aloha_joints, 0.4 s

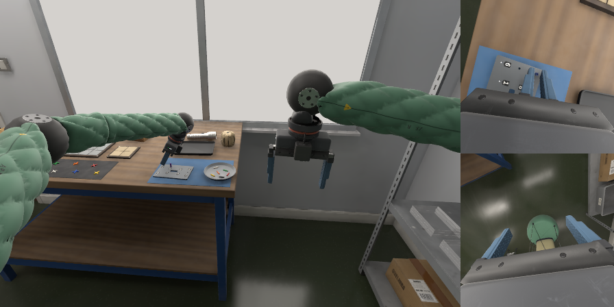R joints 96 36 -81 118 -81 99 -98, 639 -49 231, 0 0 -100, 0 -100 0, 110. L joints 94 36 -111 61 77 -92 125, 983 480 30, -8 49 -87, 99 16 0, 13. Torso joints 617. Camera 155 19 552, 86 17 -47, 19 -98 0
[1.647, 0.631, -1.933, 1.073, 1.338, -1.609, 2.184, 0.12, 1.669, 0.635, -1.417, 2.055, -1.410, 1.721, -1.703, 1.00, 0.617]

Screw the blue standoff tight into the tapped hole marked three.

[1.601, 0.538, -1.888, 0.830, 1.483, -1.780, 2.501, 0.00, 1.673, 0.635, -1.415, 2.057, -1.406, 1.723, -1.701, 1.00, 0.614]
